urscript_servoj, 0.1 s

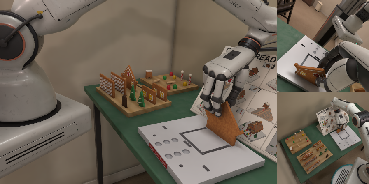R joints 37 53 62 -51 129 126, 481 -367 894, -3 2 -100, -87 49 4, 19, tips 21 46 177, 34 86 178, 9 87 178, -14 57 86, -31 57 77. Torso joints 523. Base. Camera -154 -515 1181, 74 55 -37, 61 -80 3
servoj([0.6480, 0.9301, 1.0888, -0.8924, 2.2569, 2.2055])
rq_move(220)
set_thumb([0.021, 0.046, 0.177])
set_index([0.034, 0.086, 0.178])
set_middle([0.009, 0.087, 0.178])
set_ring([-0.014, 0.057, 0.086])
set_little([-0.031, 0.057, 0.077])
set_torso([0.523])
set_base([0.000, 0.000, 0.0000])

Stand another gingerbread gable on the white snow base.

servoj([0.6484, 0.9234, 1.0866, -0.9017, 2.2709, 2.1954])
rq_move(219)
set_ring([-0.014, 0.057, 0.090])
set_little([-0.031, 0.057, 0.081])
